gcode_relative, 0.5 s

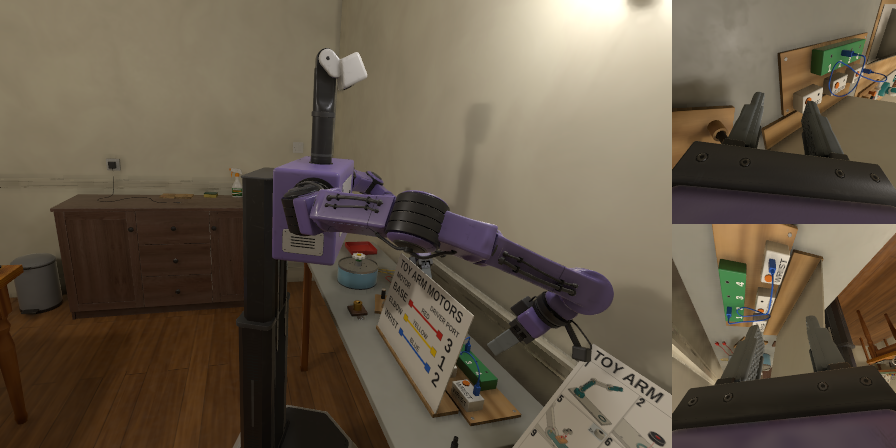R 528 -285 995, -41 36 -84, -65 -76 -1, 50. L 412 145 898, 21 -62 -75, 8 -76 65, 45. Base. Camera 248 -1018 1442, -13 95 -28, 99 16 6

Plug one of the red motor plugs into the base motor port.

T2 G91 G1 X22.0 Y76.7 Z-6.2 A18.7 B-28.3 C-25.5 S45.0
